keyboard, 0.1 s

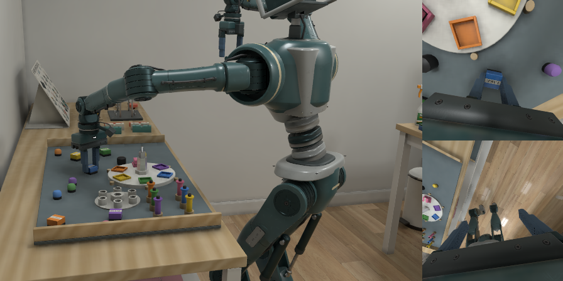R 83 168 1881, 0 100 0, 58 0 82, 110. L -378 525 1490, 1 100 0, -60 1 -80, 31. Base. Camera 557, 1 27 96, 100 -4 0

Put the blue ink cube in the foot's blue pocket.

L> r6 s1 x9
